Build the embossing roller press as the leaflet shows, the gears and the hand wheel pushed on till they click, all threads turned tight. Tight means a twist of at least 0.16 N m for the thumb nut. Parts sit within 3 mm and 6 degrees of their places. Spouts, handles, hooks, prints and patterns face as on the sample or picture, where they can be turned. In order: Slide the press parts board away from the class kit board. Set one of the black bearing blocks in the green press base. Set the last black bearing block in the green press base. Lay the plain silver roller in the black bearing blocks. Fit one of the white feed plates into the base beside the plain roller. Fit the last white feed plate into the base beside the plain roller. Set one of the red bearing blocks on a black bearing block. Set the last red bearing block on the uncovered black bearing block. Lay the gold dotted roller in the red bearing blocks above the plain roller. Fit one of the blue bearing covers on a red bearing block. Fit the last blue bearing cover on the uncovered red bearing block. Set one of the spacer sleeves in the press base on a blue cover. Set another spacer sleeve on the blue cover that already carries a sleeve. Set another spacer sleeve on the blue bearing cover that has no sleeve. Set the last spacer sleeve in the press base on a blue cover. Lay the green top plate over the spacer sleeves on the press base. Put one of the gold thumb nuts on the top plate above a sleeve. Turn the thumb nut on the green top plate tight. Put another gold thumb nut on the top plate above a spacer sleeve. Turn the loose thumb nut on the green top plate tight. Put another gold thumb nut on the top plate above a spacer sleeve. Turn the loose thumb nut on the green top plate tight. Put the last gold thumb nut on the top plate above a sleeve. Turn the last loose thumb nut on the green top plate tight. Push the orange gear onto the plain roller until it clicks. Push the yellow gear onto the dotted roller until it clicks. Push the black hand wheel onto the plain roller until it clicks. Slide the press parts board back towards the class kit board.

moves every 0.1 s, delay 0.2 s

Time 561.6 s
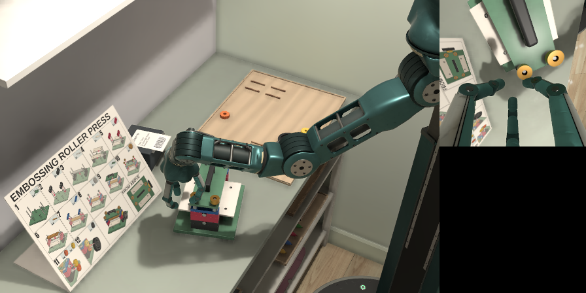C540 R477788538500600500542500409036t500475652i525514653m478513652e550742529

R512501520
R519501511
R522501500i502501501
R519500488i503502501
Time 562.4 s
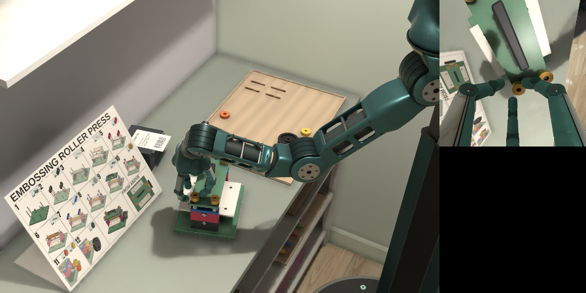C540 R485787543500600500542500409035t500475652i523513653m478513652e555749532

R477500500
R482500513i498499499
R490499520i497499499
R501500524
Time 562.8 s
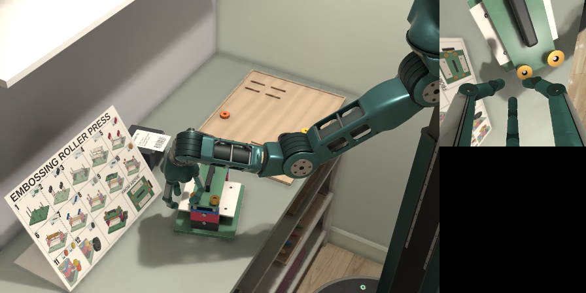C540 R477788538500600500542500409036t500475652i524514653m478513652e550742529

R511501520
R520501511i501500501
R523500499
R519500488i502501501
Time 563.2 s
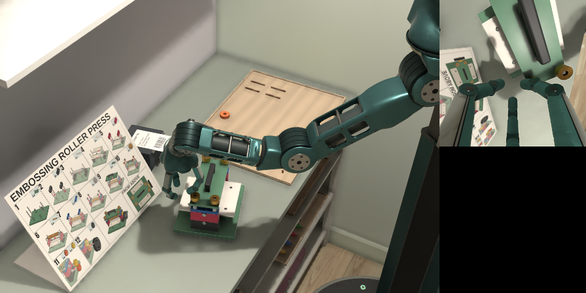C540 R478788546500600500542500409033t500475652i521512652m478513652e549742533

R512500481i504502502
R505501484
hold
hold
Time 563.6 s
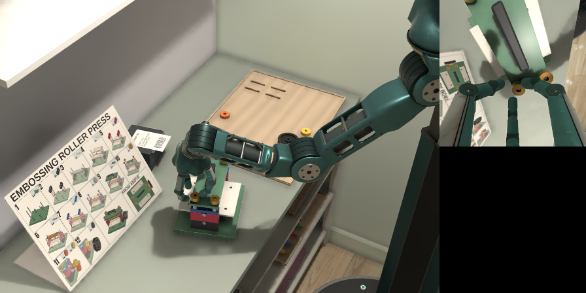C540 R485788542500600500542500409035t500475652i523513653m478513652e555749532

Ri499499499
hold
hold
R496499494i498499499
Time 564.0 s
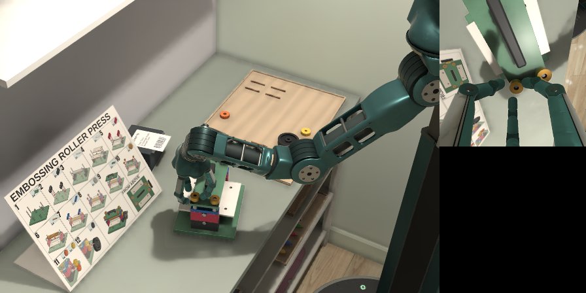C540 R485788542500600500542500409036t500475652i524514654m478513652e556749531

R490499487
R483500487
R478500495
R479500506i496498498
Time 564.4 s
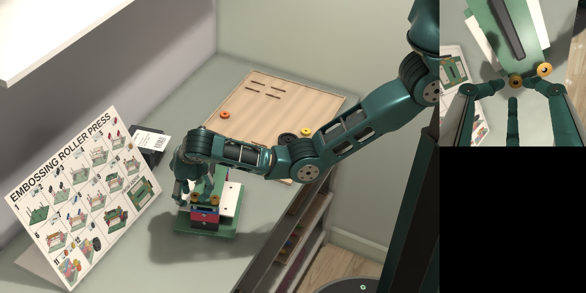C540 R483788538500600500542500409036t500475652i525514653m478513652e554748530

R484500517i496498498
R495501522i497498499
R507500522i500500501
R516499514i501501501
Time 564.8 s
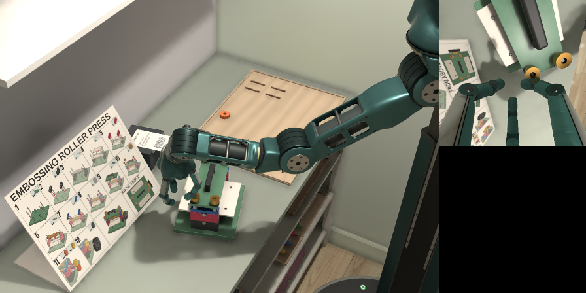C540 R475788542500600500542500409034t500475652i521512651m478513652e548740530

R522500505
R521501493
R516501483i503502501
R509501482
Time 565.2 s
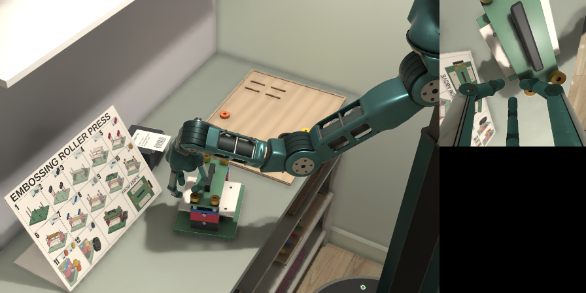C540 R482788547500600500542500409032t500475652i520511651m478513652e552746534

R503501488i502501501
hold
hold
Ri499499500
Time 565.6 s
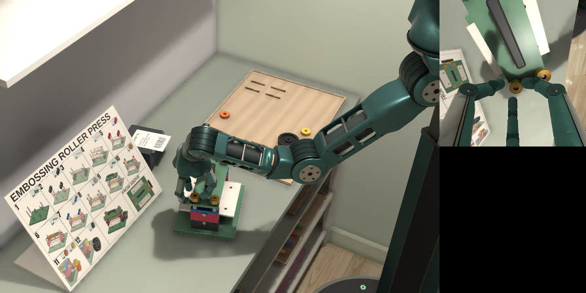C540 R485788542500600500542500409035t500475652i523513653m478513652e556749532

hold
R501501500
R503503499t500503499i494497497m505497498
R506505500500496500500t500508497i488493495m511494496
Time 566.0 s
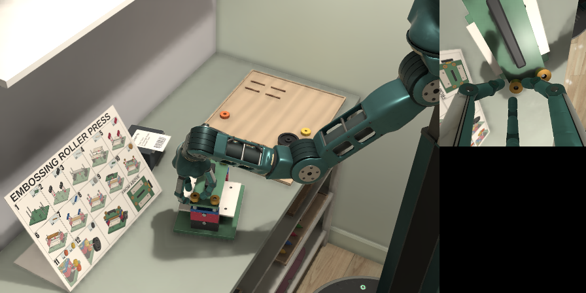C540 R485788542500600500542500409035t500475652i523513653m478513652e556749531

R504504500500483500500t500512495i484491492m516491492
R502501500500470500500t500507497i491495496m508495496
R500500501500464500500t500507498i489494495m510494495
R500500501500466500500
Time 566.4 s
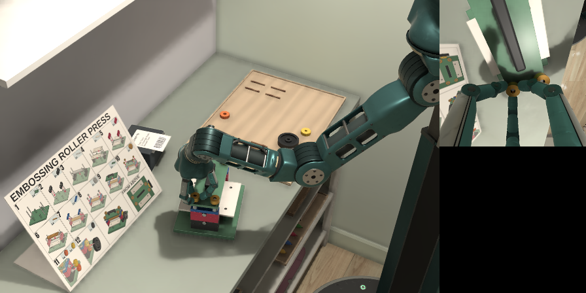C540 R487789541500600500551500414021t500481650i517510650m484509650e558752532

R500500501500480500500
R500500501500499500500t500506497
R500500500500525500500
R500500500500545500500
